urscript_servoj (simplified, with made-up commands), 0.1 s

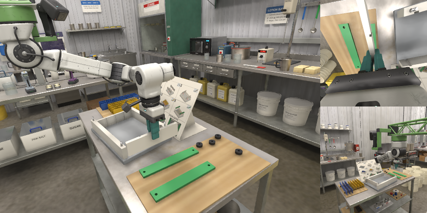R joints -1 67 80 93 -67 -100 -91, 657 -360 159, 0 -1 -100, -5 100 -1, 11. Torso joints 526. Base. Camera 385 -888 526, 46 79 -39, 85 -53 -7
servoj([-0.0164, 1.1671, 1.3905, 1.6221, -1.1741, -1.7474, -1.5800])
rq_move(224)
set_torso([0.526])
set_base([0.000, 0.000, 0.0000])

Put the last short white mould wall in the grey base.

servoj([-0.1684, 1.1904, 1.4419, 1.7300, -1.2282, -1.7503, -1.5822])
rq_move(254)
set_base([0.000, 0.000, -0.0002])
